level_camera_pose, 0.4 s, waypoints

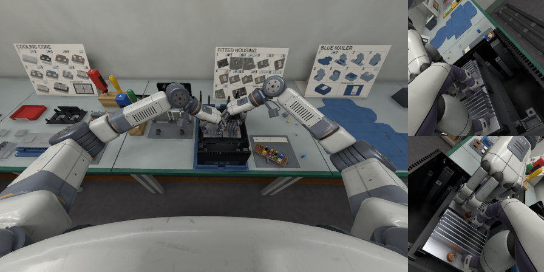R 123 478 410, -10 99 2, -99 -10 1, 36, tips 15 20 124, 24 71 126, 7 71 126, -10 43 56, -22 42 51. L 37 478 365, 11 99 2, -99 11 1, 36, tips 14 -21 124, 23 -72 125, 6 -72 125, -10 -43 56, -22 -42 51. Base. Head 0 54. Camera 614, 0 81 58, 100 0 0
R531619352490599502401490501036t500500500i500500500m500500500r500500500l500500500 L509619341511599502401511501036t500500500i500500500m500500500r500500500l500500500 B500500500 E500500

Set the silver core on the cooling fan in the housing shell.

R531623352489599502401489502021t502525493i499488497m499488496r499500500l501499501 L509623341511599502401511502021t501473492i499514497m500514495
